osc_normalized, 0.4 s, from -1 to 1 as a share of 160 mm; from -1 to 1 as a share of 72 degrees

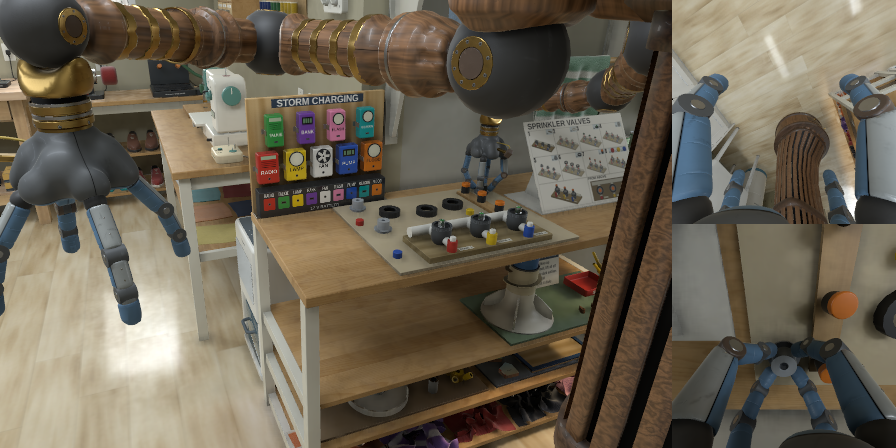R 686 -714 40, 0 0 -100, 90 43 0, 36, tips 0 -27 179, 27 0 179, 0 28 179, -29 0 179. L 376 624 327, -1 0 -100, 100 -1 -1, 195, tips 0 110 179, 110 0 179, 0 -110 179, -110 0 179. Camera -231 768 639, 68 -60 -41, -66 -75 0

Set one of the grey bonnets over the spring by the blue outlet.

[0.000, 0.000, 0.000, 0.000, 0.000, 0.000, 0.82, 0.000, 0.016, -0.009, -0.029, 0.001, -0.014, 0.005, -0.028, -0.014, 0.020, 0.000, -0.010, 0.000, 0.000, 0.000, 0.000, 0.000, 0.000, -1.00, 0.000, 0.000, 0.000, 0.000, 0.000, 0.000, 0.000, 0.000, 0.000, 0.000, 0.000, 0.000]
